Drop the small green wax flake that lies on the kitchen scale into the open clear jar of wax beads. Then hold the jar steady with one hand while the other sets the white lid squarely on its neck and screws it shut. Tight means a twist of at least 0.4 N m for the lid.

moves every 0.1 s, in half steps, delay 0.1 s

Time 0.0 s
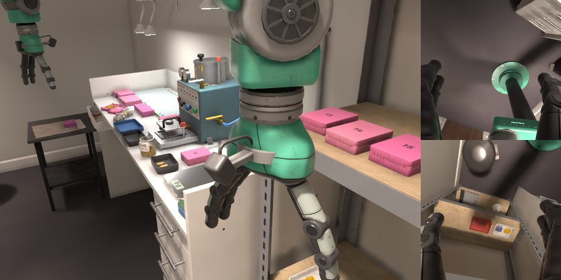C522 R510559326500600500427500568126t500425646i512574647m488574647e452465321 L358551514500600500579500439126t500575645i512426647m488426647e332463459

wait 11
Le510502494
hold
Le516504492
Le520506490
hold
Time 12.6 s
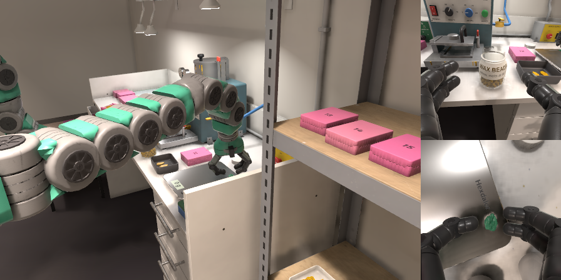C522 R509627488505597524598491516029t500476629i512522631m488522631e467552421 L411612534592514536536500407085t500552646i512449647m488449647e335541496

R500502500
hold
hold
Rt500505501i500496500m500495500
Rt500506501i500490500
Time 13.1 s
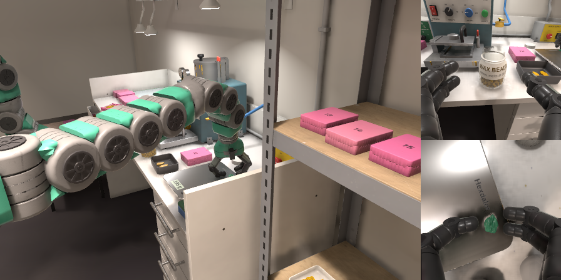C522 R509627488505597524598491516029t500477629i512522631m488522631e467552421 L411612534592514536536500407085t500552646i512449647m488449647e335541496

Ri500495500m500495500
Rt500503500i500495500m500495500
Rt500502500i500496500m500495500
Rt500502500
Rt500503500i500498500m500497500
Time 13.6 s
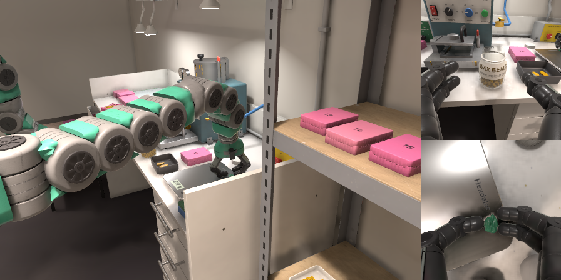C522 R509627488505597524598491516014t500483629i512514631m488515630e467552421 L411612534592514536536500407085t500552646i512449647m488449647e335541496

Rt500500499m500499500
Rt500502498i500497499m500497499
hold
hold
Rt500503499i500498499
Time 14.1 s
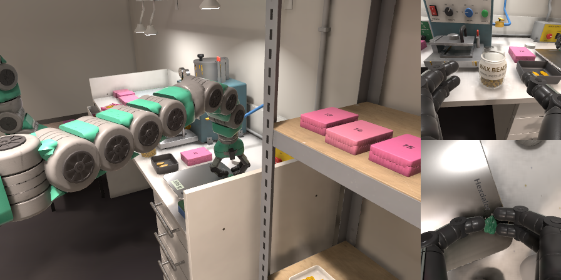C522 R509627488505597524598490516011t500484629i512510630m488513630e467552421 L411612534592514536536500407085t500552646i512449647m488449647e335541496

hold
Rm500496499
hold
hold
hold
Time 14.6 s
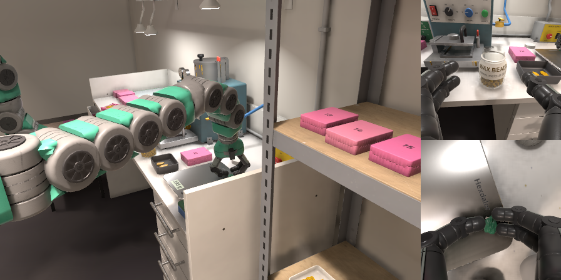C522 R509627488505597524598490516010t500485629i512509629m488513630e467552421 L411612534592514536536500407085t500552646i512449647m488449647e335541496

Rt500502499
R497500499m500497499
R493500497497500502500
R488502496494500501500
R481502493491500501500i500500501
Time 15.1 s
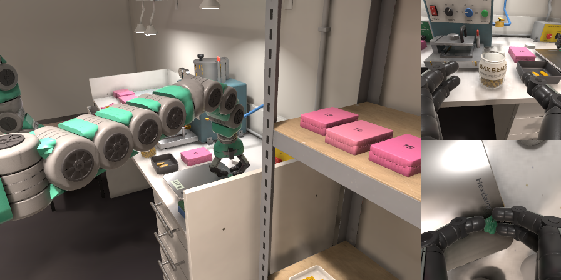C522 R508627487505597524598491516010t500485629i512509629m488513631e467552421 L411612534592514536536500407085t500552646i512449647m488449647e335541496

R475500490489500502500
R474502488490500504500i500502501
R474502488488500503500t500500501i500503501m500501501
R474500488488500503500
R472500489488500503500t500500501
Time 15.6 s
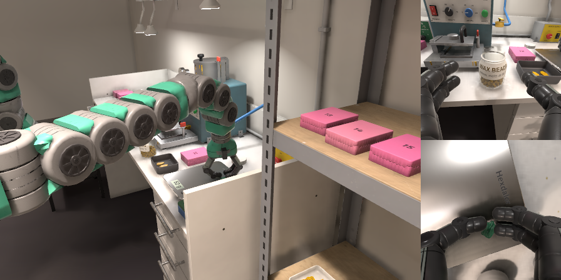C522 R501628484503599514598495517008t500486629i512511631m488511630e462549424 L411612534592514536536500407085t500552646i512449647m488449647e335541496

R472502489488500503500i500501500
R472502489488500503500
R475502487488500503500
R478502490489500502500
R481502493491500501500
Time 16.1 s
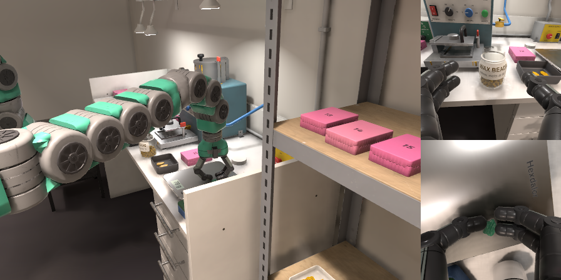C522 R494628481501600503598499518009t500486629i512512631m488512630e458549427 L411612534592514536536500407085t500552646i512449647m488449647e335541496

R488502496494500501500
hold
R499500498
R500500500
hold
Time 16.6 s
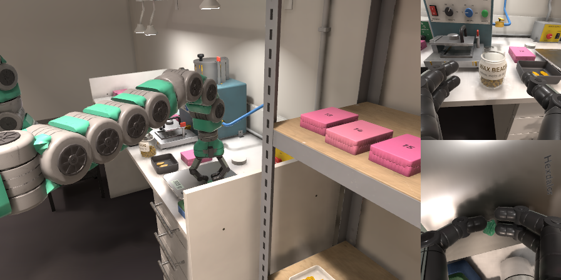C522 R492628480500600500598500518009t500486629i512512630m488512630e457550428 L411612534592514536536500407085t500552646i512449647m488449647e335541496

hold
hold
Rt500498500i500502500m500502500
Rt500493500i500509500m500509500
Rt500490501i500512500m500513500
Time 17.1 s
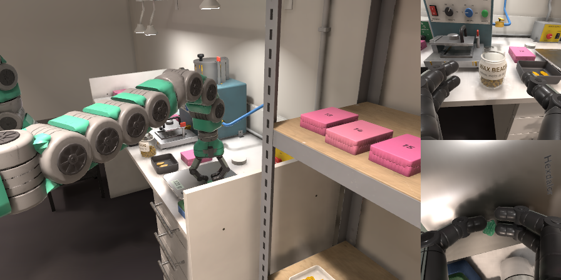C522 R492628480500600500598500518011t500485629i512513630m488513630e457550428 L411612534592514536536500407085t500552646i512449647m488449647e335541496

Ri500509500m500509500
Rt500495501i500504500m500504500
R500500500t500496501
hold
Rt500498500
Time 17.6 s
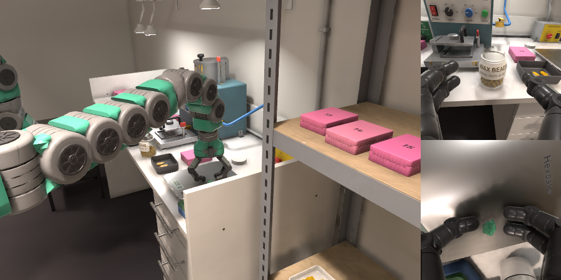C522 R492628480500600500598500518030t500476630i512523630m488523630e457550428 L411612534592514536536500407085t500552646i512449647m488449647e335541496

hold
hold
R500498500
R501498497500506500500t500501500
R500500493500514500500
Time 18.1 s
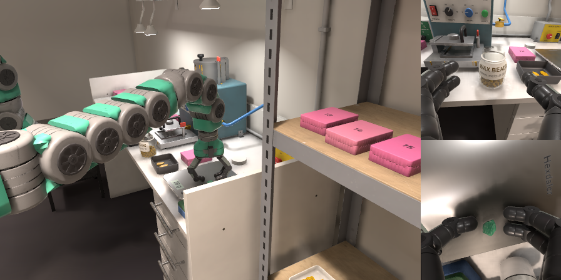C522 R492628480500600500598500518031t500475629i512523630m488523630e457550428 L411612534592514536536500407085t500552646i512449647m488449647e335541496

R500500488500520500500
R498500485500524500500
R500500488500520500500
R500504493500512500500
R501502497500506500500
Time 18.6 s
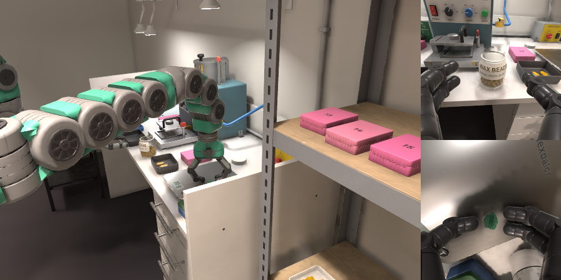C522 R492628477500600500600500500030t500476629i512523630m488523630e457543427 L411612534592514536536500407085t500552646i512449647m488449647e335541496

R501502497
hold
hold
Rt500501500i500499500m500499500
Rt500505500i500495500m500495500
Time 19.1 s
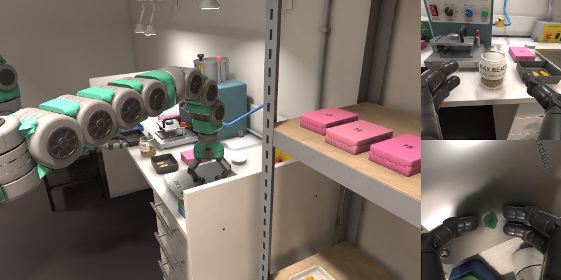C522 R492628477500600500600500498030t500476629i512523630m488523630e457543427 L411612534592514536536500407085t500552646i512449647m488449647e335541496

hold
hold
Rt500503500i500496500m500496500
Ri500496500m500496500
Rt500503501i500496501m500496501
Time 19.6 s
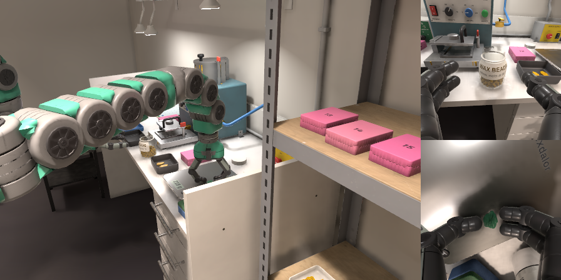C522 R492628477500600500600500498020t500481629i512517630m488518630e457543427 L411612534592514536536500407085t500552646i512449647m488449647e335541496

Rt500503501i500496501m500496501
Rt500503500i500496500m500496500
Rt500504500i500495500m500495500
Rt500504500i500495500m500495500
Rt500501499i500499499m500499499
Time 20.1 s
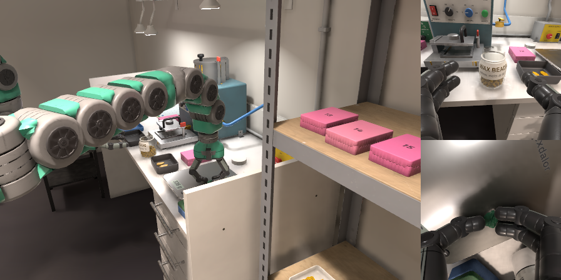C522 R492628477500600500600500498011t500485630i512512631m488512631e457543427 L411612534592514536536500407085t500552646i512449647m488449647e335541496

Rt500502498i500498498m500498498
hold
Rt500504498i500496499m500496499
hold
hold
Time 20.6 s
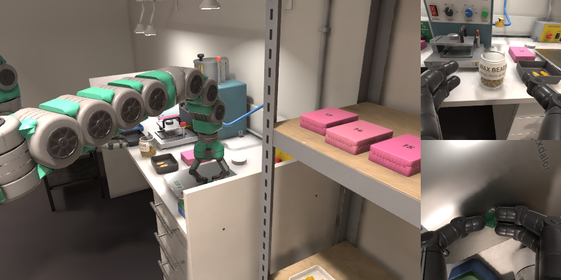C522 R492628477500600500600500498011t500484629i512512631m488512631e457543427 L411612534592514536536500407085t500552646i512449647m488449647e335541496

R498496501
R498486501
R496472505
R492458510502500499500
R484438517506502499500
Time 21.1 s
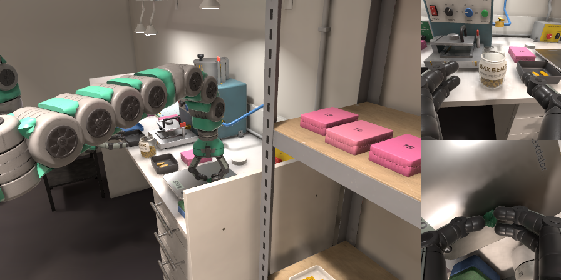C522 R491624478500600500600500498010t500484630i512512631m488511631e456540427 L411612534592514536536500407085t500552646i512449647m488449647e335541496

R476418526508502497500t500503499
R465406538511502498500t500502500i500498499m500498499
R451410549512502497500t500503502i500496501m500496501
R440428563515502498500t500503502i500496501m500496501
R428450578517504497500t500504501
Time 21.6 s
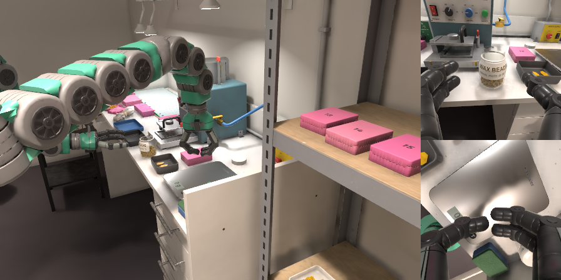C522 R482602488503599510600497496000t500490629i512506630m488507630e447524428 L411612534592514536536500407085t500552646i512449647m488449647e335541496

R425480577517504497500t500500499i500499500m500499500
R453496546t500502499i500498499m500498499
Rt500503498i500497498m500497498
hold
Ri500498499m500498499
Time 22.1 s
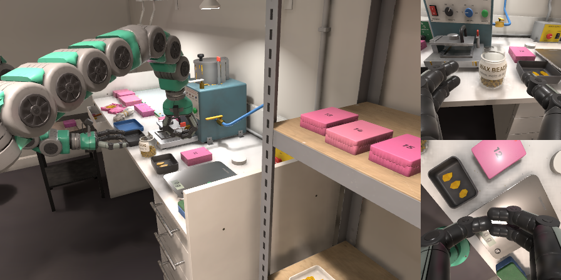C522 R471597500505598518600496494000t500493629i512504630m488504630e439522431 L411612534592514536536500407085t500552646i512449647m488449647e335541496

R506506494498500501500t500500499i500500499m500500499
R518516479494500501500t500494501i500507501m500507501
R532528464491498501500t500486502i500516501m500516501
R543540452488496503500t500484501i500518501m500518501
R550546443486496504500i500514500
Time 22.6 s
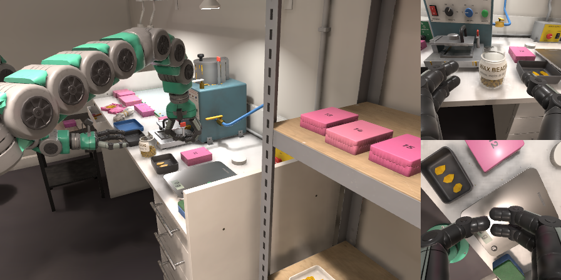C522 R475602494504599514600497495011t500485630i512513630m488513630e444525430 L411612534592514536536500407085t500552646i512449647m488449647e335541496

R555550437483498503500
R553552437483498503500i500503500m500503500
R550554443488498503500
R540554454492498503500
R528548466
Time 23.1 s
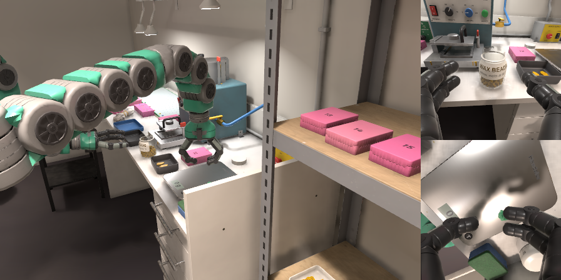C522 R488614480500600502600500497029t500476629i512523630m488522631e453533427 L411612534592514536536500407085t500552646i512449647m488449647e335541496

R516536481
R506516491
hold
hold
hold
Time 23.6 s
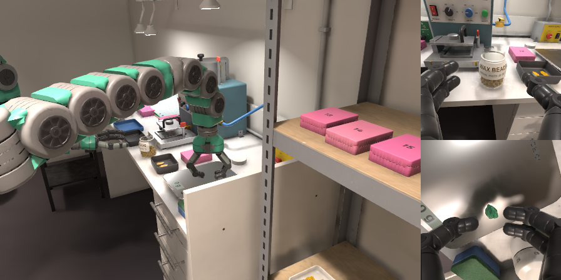C522 R492622475500600500600500498030t500476629i512523630m488523631e456536425 L411612534592514536536500407085t500552646i512449647m488449647e335541496

R500506500500488500500t500501500i500499500m500499500
R500510500500474500500
R502514499500462500500
R502514499500458500500
R502516499500464500500
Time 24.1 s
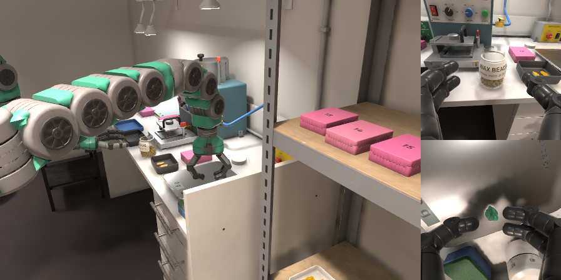C522 R492624475500600500599500515028t500477629i512522630m488522631e457537425 L411612534592514536536500407085t500552646i512449647m488449647e335541496

R500514500500472500500
R500516500500484500500
R500514500
R502510499
hold
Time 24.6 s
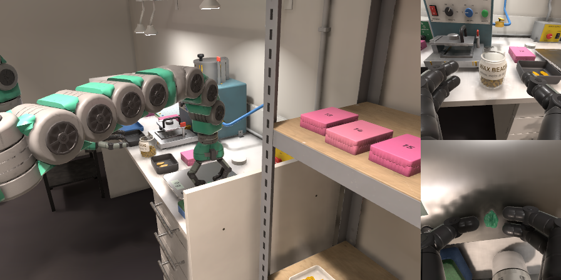C522 R492628475500600500594500535027t500477629i512522630m488522630e458540425 L411612534592514536536500407085t500552646i512449647m488449647e335541496

R500504500500500500500
Ri500501501m500501501
Rt500502501i500498501m500498501
Rt500504501i500496501m500496501
hold
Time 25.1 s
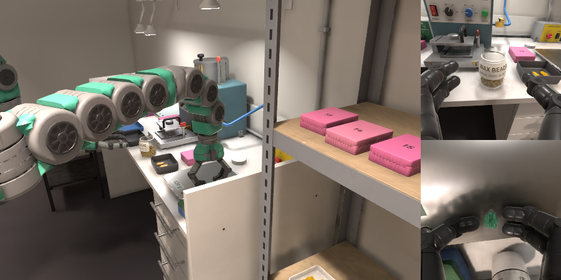C522 R492628475500600500593500536026t500478629i512521630m488521630e458540425 L411612534592514536536500407085t500552646i512449647m488449647e335541496

R500504500t500504500i500495500m500495500
Rt500503500i500495500m500495500
Ri500495500m500495500
Rt500503500i500496500m500496500
Ri500496501m500496501
